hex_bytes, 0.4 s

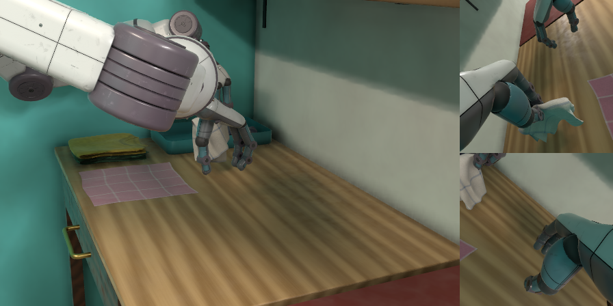R -11 422 1246, 0 100 -1, 84 0 54, 62, tips 21 17 153, 30 99 154, 6 99 154. L -31 374 1511, 11 99 10, -66 0 75, 0, tips 22 -45 154, 31 -64 155, 10 -63 155. Base. Camera 543, 0 30 95, 100 -1 0

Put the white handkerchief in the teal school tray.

8008008008008008007B28008008008008008008008008006339797C889D6CA5DEFFF800800800800800800800800800800800800
